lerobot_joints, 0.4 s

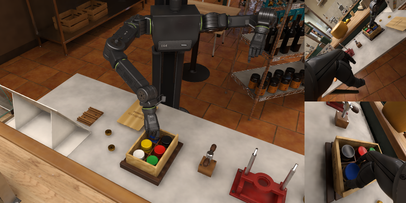R joints 92 29 -112 68 -94 47 -146, 653 -168 851, -18 -2 -98, 97 19 -18, 32, tips 13 8 105, 13 67 106, 6 38 53, -8 36 47, -18 35 43. L joints 132 86 -104 120 103 -75 5, 423 319 1100, 0 0 -100, -86 52 -1, 35, tips 12 -7 105, 12 -72 106, 5 -37 62, -8 -34 55, -18 -33 50. Torso joints 672. Base. Camera 1451 -249 1712, -77 7 -64, 8 100 1
{"right_j1.pos": 92.4, "right_j2.pos": 29.5, "right_j3.pos": -112.4, "right_j4.pos": 68.2, "right_j5.pos": -94.4, "right_j6.pos": 47.4, "right_j7.pos": -146.3, "right_grip.pos": 40, "right_thumb_x.pos": 12.6, "right_thumb_y.pos": 7.9, "right_thumb_z.pos": 104.6, "right_index_x.pos": 13.0, "right_index_y.pos": 66.8, "right_index_z.pos": 105.6, "right_middle_x.pos": 5.6, "right_middle_y.pos": 38.0, "right_middle_z.pos": 52.8, "right_ring_x.pos": -8.4, "right_ring_y.pos": 35.5, "right_ring_z.pos": 47.4, "right_little_x.pos": -18.0, "right_little_y.pos": 34.7, "right_little_z.pos": 42.9, "left_j1.pos": 131.5, "left_j2.pos": 86.3, "left_j3.pos": -103.9, "left_j4.pos": 119.5, "left_j5.pos": 103.4, "left_j6.pos": -75.1, "left_j7.pos": 4.8, "left_grip.pos": 43, "left_thumb_x.pos": 12.2, "left_thumb_y.pos": -6.8, "left_thumb_z.pos": 104.6, "left_index_x.pos": 12.2, "left_index_y.pos": -71.6, "left_index_z.pos": 105.6, "left_middle_x.pos": 5.4, "left_middle_y.pos": -36.6, "left_middle_z.pos": 62.5, "left_ring_x.pos": -8.4, "left_ring_y.pos": -33.8, "left_ring_z.pos": 55.2, "left_little_x.pos": -18.0, "left_little_y.pos": -32.7, "left_little_z.pos": 49.9, "t1.pos": 671.9, "forward.pos": 0.0, "left.pos": 0.0, "turn_left.pos": 0.0}

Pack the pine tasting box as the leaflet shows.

{"right_j1.pos": 91.6, "right_j2.pos": 29.3, "right_j3.pos": -112.6, "right_j4.pos": 67.8, "right_j5.pos": -94.9, "right_j6.pos": 46.6, "right_j7.pos": -146.1, "right_grip.pos": 21, "right_thumb_x.pos": 13.1, "right_thumb_y.pos": 20.1, "right_thumb_z.pos": 103.7, "right_index_x.pos": 14.0, "right_index_y.pos": 54.4, "right_index_z.pos": 104.2, "right_middle_x.pos": 5.6, "right_middle_y.pos": 37.3, "right_middle_z.pos": 53.6, "right_ring_x.pos": -8.9, "right_ring_y.pos": 35.0, "right_ring_z.pos": 48.0, "right_little_x.pos": -17.4, "right_little_y.pos": 33.9, "right_little_z.pos": 43.5, "left_j1.pos": 131.5, "left_j2.pos": 86.4, "left_j3.pos": -103.9, "left_j4.pos": 119.5, "left_j5.pos": 103.4, "left_j6.pos": -75.1, "left_j7.pos": 4.8, "left_grip.pos": 43, "left_thumb_x.pos": 12.4, "left_thumb_y.pos": -6.5, "left_thumb_z.pos": 104.6, "left_index_x.pos": 12.3, "left_index_y.pos": -71.7, "left_index_z.pos": 105.7, "left_middle_x.pos": 5.4, "left_middle_y.pos": -36.6, "left_middle_z.pos": 61.9, "left_ring_x.pos": -8.4, "left_ring_y.pos": -33.8, "left_ring_z.pos": 55.0, "left_little_x.pos": -17.6, "left_little_y.pos": -32.7, "left_little_z.pos": 49.4, "t1.pos": 672.0, "forward.pos": -0.1, "left.pos": -0.1, "turn_left.pos": 0.0}
